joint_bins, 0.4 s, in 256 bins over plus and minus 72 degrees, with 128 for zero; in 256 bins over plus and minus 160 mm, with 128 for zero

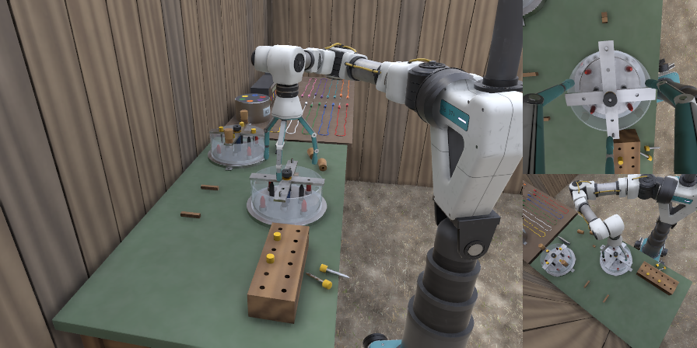R joints 92 71 -77 121 -85 99 99, 396 -265 145, 0 1 -100, -66 75 1, 155, tips 0 -84 200, 72 42 200, -73 42 200. Torso joints 305. Base. Camera 489 738 625, -2 -89 -45, -100 3 -2

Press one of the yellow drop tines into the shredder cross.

129 126 129 128 129 130 129 175 128 141 128 116 121 128 139 121 128 128 128 128 128
